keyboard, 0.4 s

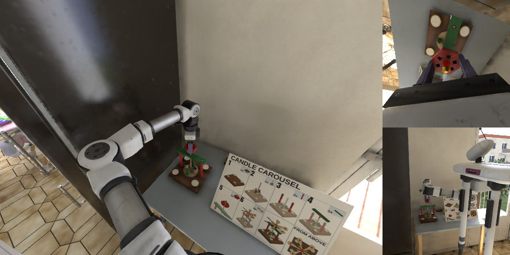R -3 495 514, 0 100 -1, 3 1 100, 57. Base. Camera 1485, 0 58 81, 100 0 0

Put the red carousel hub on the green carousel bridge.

> a1 f2 x10
